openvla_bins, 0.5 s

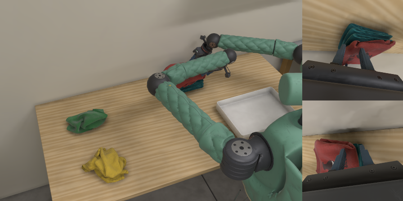R 272 -254 2139, -47 48 74, 79 -13 59, 38. L 331 -163 2042, -50 40 77, -78 17 -60, 38. Base. Camera 1389, -1 -73 -68

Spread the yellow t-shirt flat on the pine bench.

147 90 94 136 175 120 89 147 102 82 134 175 125 87 128 128 128
